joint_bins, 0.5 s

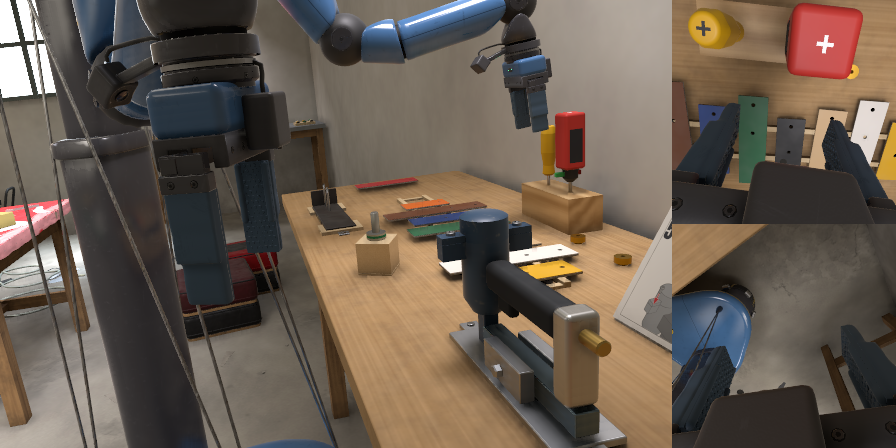R joints 50 5 107 0 -112 -50, 326 -505 213, 0 0 -100, 0 -100 0, 94. L joints 4 28 74 -1 -95 10, 628 257 213, 11 3 -99, 25 -97 0, 73. Torso joints 845. Base. Camera 483 -853 328, -22 94 -25, 97 20 -11

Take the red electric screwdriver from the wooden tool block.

127 128 127 128 128 129 255 128 130 123 128 130 128 198 128 134 127 126
